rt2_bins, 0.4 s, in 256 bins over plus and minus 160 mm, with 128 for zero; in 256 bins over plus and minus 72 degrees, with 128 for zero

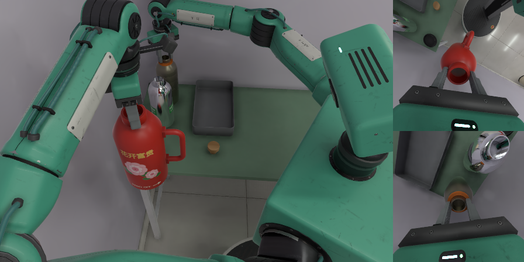R 781 -330 239, 0 0 -100, 36 93 0, 37. L 472 128 500, 0 0 -100, -75 66 0, 53. Base. Camera 113 408 957, 37 -53 -77, -82 -57 -1

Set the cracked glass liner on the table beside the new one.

0 128 128 128 128 128 128 76 128 128 128 128 128 128 161 128 128 128
